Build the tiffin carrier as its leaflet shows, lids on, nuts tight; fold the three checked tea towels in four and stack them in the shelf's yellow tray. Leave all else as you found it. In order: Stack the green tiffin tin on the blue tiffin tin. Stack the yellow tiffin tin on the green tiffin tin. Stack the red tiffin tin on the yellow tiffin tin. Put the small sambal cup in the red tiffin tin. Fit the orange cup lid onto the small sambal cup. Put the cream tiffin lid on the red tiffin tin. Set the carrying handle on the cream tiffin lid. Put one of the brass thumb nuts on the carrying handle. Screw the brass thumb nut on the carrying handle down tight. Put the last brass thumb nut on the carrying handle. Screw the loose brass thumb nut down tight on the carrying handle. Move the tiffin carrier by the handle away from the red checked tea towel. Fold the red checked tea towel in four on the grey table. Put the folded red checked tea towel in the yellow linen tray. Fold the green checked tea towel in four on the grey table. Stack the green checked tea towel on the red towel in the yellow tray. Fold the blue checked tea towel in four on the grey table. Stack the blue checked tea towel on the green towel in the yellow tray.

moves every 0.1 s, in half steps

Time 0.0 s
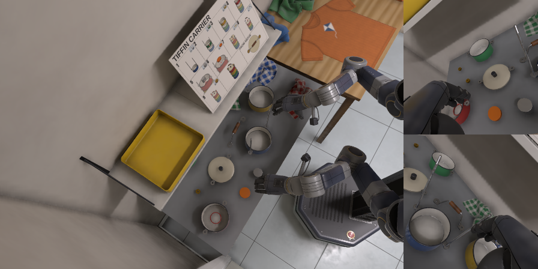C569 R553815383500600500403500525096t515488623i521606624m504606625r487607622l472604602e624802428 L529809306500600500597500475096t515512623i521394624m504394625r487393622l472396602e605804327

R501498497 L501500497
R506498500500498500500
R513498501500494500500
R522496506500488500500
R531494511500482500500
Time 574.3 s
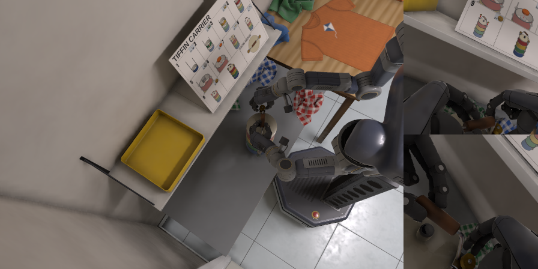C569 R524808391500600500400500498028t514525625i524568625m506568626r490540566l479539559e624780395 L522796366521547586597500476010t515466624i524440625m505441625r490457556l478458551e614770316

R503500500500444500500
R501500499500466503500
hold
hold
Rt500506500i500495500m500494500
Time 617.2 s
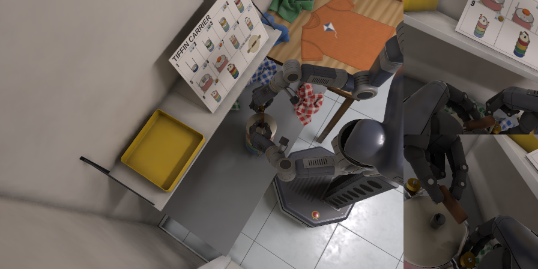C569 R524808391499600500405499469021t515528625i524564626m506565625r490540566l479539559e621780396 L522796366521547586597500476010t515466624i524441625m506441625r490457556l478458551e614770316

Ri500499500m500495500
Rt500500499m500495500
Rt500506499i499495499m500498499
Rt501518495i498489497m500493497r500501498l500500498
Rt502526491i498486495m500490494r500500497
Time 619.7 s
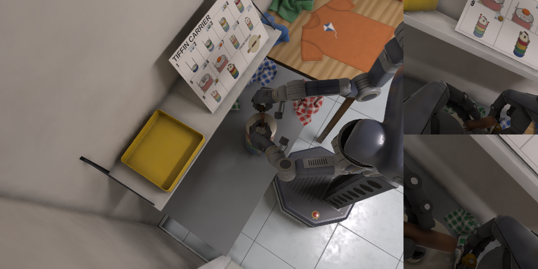C569 R524808390500600500408500540013t517531624i523556625m505561625r490543556l478542551e622780393 L522796366521547586597500476010t515465624i524441625m506440625r490457556l478458551e614770316

R501498501500522500500
R501498501500540500500
R501498501500548500500
R503498503500546500500t507533485i499490496
R503498503501530501500
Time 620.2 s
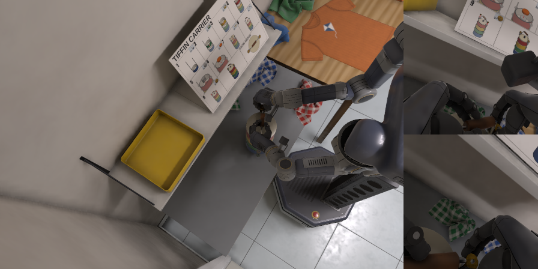C569 R524808390500600499425501566013t513530624i523555624m506563625r490543556l478542551e618779391 L522796366521547586597500476010t515465624i525440625m506440625r490457556l478458551e614770316

R501498501501514501500
hold
Rt511534485m500481491
hold
Rt506518494i499496498m499490496
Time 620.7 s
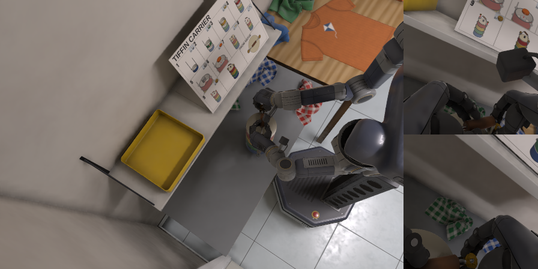C569 R524808391500600500429500570014t513530624i524555624m508563626r490543556l478542551e616778391 L522796366521547586597500476010t515465624i525440625m506440625r490457556l478458551e614770316

Rt499500500i499500500m498499500
Rt500499500i500502500m498501500
Rt500498500i500503500m499503500
Rt501498500i500504500m500504500
Rt501494500i501510501m500507500r500499502l500499501
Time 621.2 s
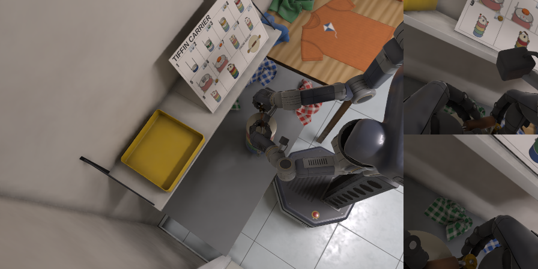C569 R524808391500600500429500571021t512527624i524559624m505567626r490543556l478542551e616778391 L522796366521547586597500476010t515465624i524441625m506440625r490457556l478458551e614770316

Rt502494500i500513501m501504500r501496503l501497503
Rt502497500i500510501r500499505l500499504
Rt502500500i499504501r500499504l500499503
Rr500502505l501499506
Rt501501500r500499505
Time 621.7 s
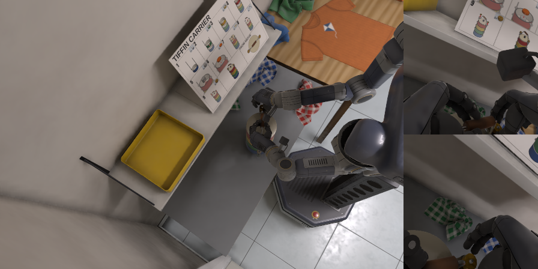C569 R524808391500600500429500571032t515523624i524570626m506570626r490541561l478540556e616778391 L522796366521547586597500476010t515465624i524441625m506440625r490457556l478458551e614770316

Rr500499504
hold
Rr500500501
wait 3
R503498500500484500500
R503498500500456500500
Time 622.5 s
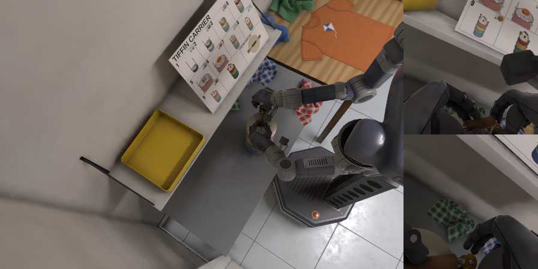C569 R524808391500600500423500564032t515523624i523569626m506570626r490540566l479539559e617779391 L522796366521547586597500476010t515465624i524441625m506440625r490457556l478458551e614770316

R503498500500438500500
R503498500499434501500 Lt502482493i498507498
R503498500499434501500
R503500500501432501500
R501500499501432501500
